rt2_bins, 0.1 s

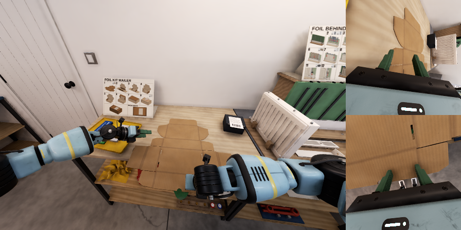R 403 -76 866, 33 0 -94, -2 -100 -1, 60. L 635 203 924, 55 -67 -50, -20 -68 70, 51. Base. Head 5 35. Camera 164 8 1400, 82 7 -57, 9 -100 0

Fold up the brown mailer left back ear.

0 129 128 121 128 128 128 115 128 124 124 130 128 128 136 128 128 128 128 128
